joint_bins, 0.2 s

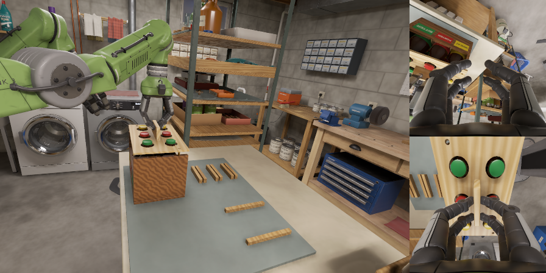R joints -30 1 83 32 112 157 -27, 482 36 220, 0 -1 -100, -98 17 0, 5, tips 18 -11 146, 18 10 146, -18 9 146, -18 -13 146. L joints -4 -61 67 128 52 -139 -20, 341 189 240, 44 0 -90, -21 97 -10, 23, tips 19 20 146, 18 -20 147, -18 -20 146, -18 20 146. Torso joints 836. Base. Camera 242 -576 431, 55 76 -34, 83 -55 11

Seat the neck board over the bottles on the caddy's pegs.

128 128 127 129 128 128 128 0 128 128 128 128 128 128 128 128 128 128 128 128 128 128 128 128 128 128 128 47 128 128 128 128 128 128 128 128 128 128 128 128 128 128 128 128
